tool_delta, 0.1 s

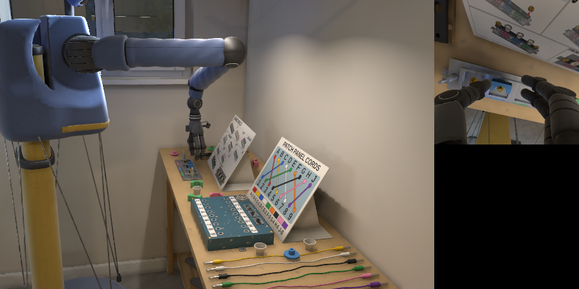R -97 619 2012, 2 100 -2, 43 -3 -90, 60, tips 0 -43 177, 15 39 178, -15 41 178. Base. Camera 1566, 1 27 96, 100 -2 0

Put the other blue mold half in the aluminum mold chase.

R525521464501500501501t500499500i500501501m500500500 B500500500
